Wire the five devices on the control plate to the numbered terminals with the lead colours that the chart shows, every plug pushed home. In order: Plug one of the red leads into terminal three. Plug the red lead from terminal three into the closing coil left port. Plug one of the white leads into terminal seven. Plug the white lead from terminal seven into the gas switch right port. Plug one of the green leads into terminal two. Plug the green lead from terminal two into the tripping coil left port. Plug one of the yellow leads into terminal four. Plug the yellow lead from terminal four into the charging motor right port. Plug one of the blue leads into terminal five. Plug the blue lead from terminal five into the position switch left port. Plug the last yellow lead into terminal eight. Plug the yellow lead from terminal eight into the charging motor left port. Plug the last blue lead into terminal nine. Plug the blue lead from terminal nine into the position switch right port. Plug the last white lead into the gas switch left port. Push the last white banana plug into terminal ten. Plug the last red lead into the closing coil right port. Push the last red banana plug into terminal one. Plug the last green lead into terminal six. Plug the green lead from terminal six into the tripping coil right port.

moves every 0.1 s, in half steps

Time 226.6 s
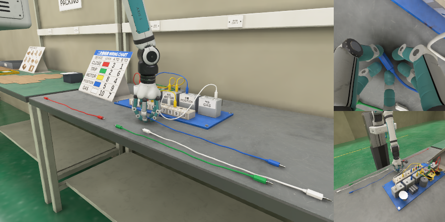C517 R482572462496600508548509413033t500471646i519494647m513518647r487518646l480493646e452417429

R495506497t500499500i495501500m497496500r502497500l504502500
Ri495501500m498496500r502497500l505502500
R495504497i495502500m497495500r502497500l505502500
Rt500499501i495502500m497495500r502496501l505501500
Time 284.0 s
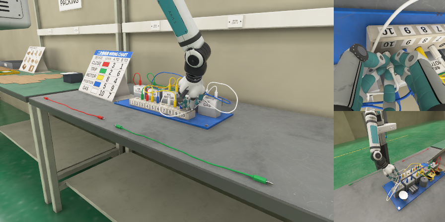C517 R525560469496583555490445583006t500487640i512499646m506509645r494507645l491497646e468429410

hold
hold
R494508501t500508496i470507477m483476478r517477477l530509476
R497500500t500502501i484503489m491487490r508489490l515505489
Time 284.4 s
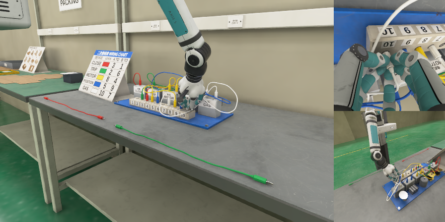C517 R525560469495583555490445583006t500487640i512498646m507509645r494507645l491497646e468429410

R497498500t500495505i501498498m502502499r498504499l497499498
R498498499t500493506i507496500m505508501r494510501l490497500
Rt500492507i508495501m506509502r493510502l489497501
R498492499t500494504i507496501m506508502r493510502l490497501
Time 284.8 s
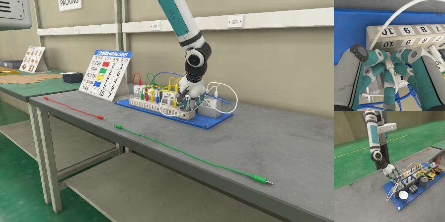C517 R525560469495584555490445583019t500480646i517495646m510514645r490513645l483495646e468429409

R498486496t500498501i503499501m505507502r494508502l496499501
R499478492m504506502r495507502
R499466484t500497499i503499500m506508501r494509501l497499500
R497454480t500495499i505498500m506509500r494510501l495498500
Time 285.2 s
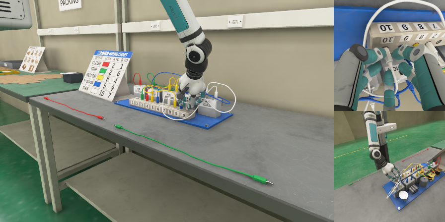C517 R525556467495583555490445583033t500477647i521493647m515521647r485520647l479493646e468425408

R487444476493500500500m502503499r495508500
R473438473484498498500m499499499
R445442478478496499500m498497500r501499500
R420452485474492501500i501500500r503495500
